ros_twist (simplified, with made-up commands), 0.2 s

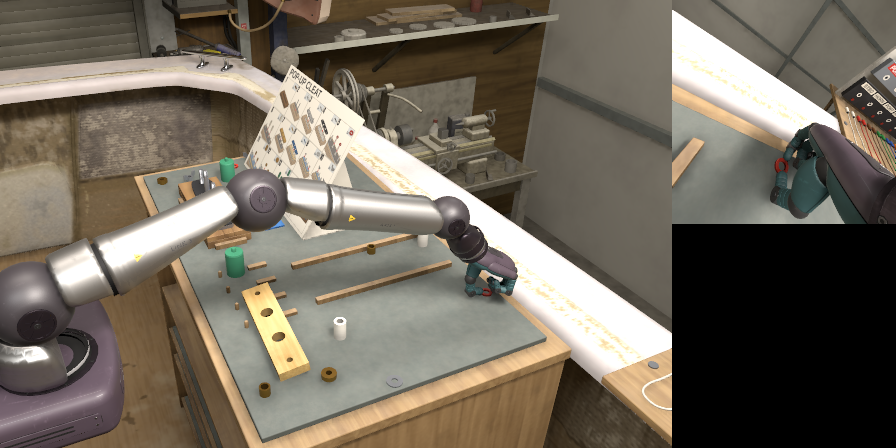R 854 -15 9, 0 0 -100, 98 -17 0, 8, tips 18 29 106, 18 61 108, 6 44 73, -10 40 65, -22 39 59. Base. Camera 150 -806 792, 36 77 -52, 91 -42 0

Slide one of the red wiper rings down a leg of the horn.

twist: {linear: {x: -0.002, y: -0.002, z: 0.012}, angular: {x: 0.00, y: 0.00, z: 0.00}}
gripper: {position: 0.000}
thumb: {thumb_x: -0.004, thumb_y: 0.005, thumb_z: 0.002}
index: {index_x: 0.000, index_y: 0.000, index_z: 0.000}
middle: {middle_x: 0.000, middle_y: 0.000, middle_z: -0.008}
ring: {ring_x: 0.000, ring_y: -0.001, ring_z: -0.008}
little: {little_x: 0.003, little_y: 0.003, little_z: -0.007}
cmd_vel: {linear: {x: 0.000, y: 0.000}, angular: {z: 0.00}}
